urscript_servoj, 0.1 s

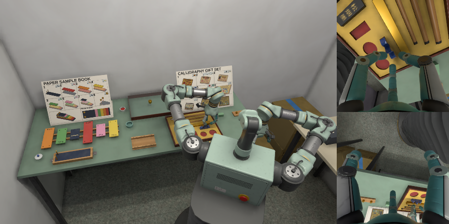R joints 97 27 -83 125 -119 117 130, 371 -80 110, 0 0 -100, -32 95 0, 142, tips 0 -82 147, 71 41 147, -71 41 147. L joints 103 43 -102 111 -118 107 68, 460 222 68, -1 8 -100, 82 57 4, 30, tips 0 23 147, 20 -12 147, -19 -12 146. Torso joints 269. Base. Camera -673 73 1159, 69 26 -67, 37 -93 1
servoj([1.6881, 0.4792, -1.4432, 2.1736, -2.0693, 2.0400, 2.2702]) # right
rq_move(0) # right
set_thumb([0.000, -0.082, 0.147]) # right
set_index([0.071, 0.041, 0.147]) # right
set_middle([-0.071, 0.041, 0.147]) # right
servoj([1.7947, 0.7477, -1.7802, 1.9385, -2.0578, 1.8705, 1.1831]) # left
rq_move(202) # left
set_thumb([0.000, 0.023, 0.147]) # left
set_index([0.020, -0.012, 0.147]) # left
set_middle([-0.019, -0.012, 0.146]) # left
set_torso([0.269])
set_base([0.000, 0.000, 0.0000])

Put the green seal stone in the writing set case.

servoj([1.6878, 0.4793, -1.4437, 2.1722, -2.0694, 2.0397, 2.2688]) # right
servoj([1.8020, 0.6352, -1.7727, 1.6974, -2.0132, 1.8607, 1.0225]) # left
rq_move(200) # left
set_middle([-0.020, -0.012, 0.147]) # left
set_base([0.000, 0.000, -0.0001])
